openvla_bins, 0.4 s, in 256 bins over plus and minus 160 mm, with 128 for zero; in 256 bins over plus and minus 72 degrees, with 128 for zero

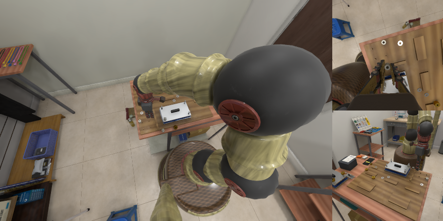R -99 23 740, -1 48 88, -3 -88 48, 16. Camera 763, 0 -47 -88

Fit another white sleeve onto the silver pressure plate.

164 86 135 128 128 128 21
